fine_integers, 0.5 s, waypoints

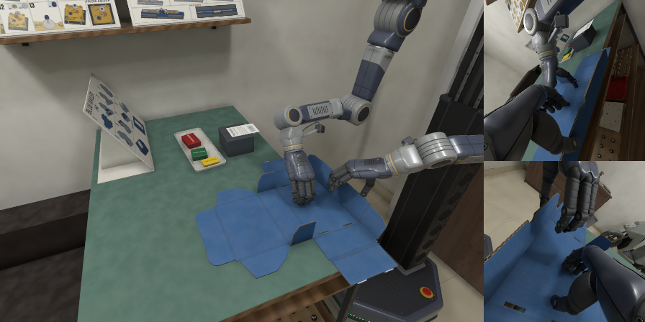R 463 -47 817, 1 0 -100, 9 100 0, 55, tips 15 12 124, 20 82 125, 4 82 125, -12 82 122, -28 84 109. L 375 41 867, 25 -11 -96, -68 69 -26, 62, tips 16 -7 124, 21 -84 125, 4 -85 126, -12 -85 122, -27 -87 109. Base. Camera 859 483 1387, -29 -77 -57, -93 37 -2
46279,-4675,81703,1363,31272,43,5469,1530,1221,12404,2050,8202,12505,411,8179,12504,-1240,8226,12173,-2769,8378,10910,37537,4056,86706,-11288,27097,-3032,6224,1638,-733,12440,2066,-8448,12548,403,-8466,12565,-1244,-8528,12164,-2722,-8684,10916,0,0,0

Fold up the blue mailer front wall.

46082,-4792,80214,1439,31386,-165,5363,1453,1520,12506,1975,8455,12525,436,8303,12612,-1242,8210,12171,-2767,8383,10908,43753,5437,85340,-16936,25524,-1789,4442,1148,-1634,12452,2072,-8505,12571,406,-8456,12562,-1247,-8515,12162,-2721,-8668,10893,-6,3,0
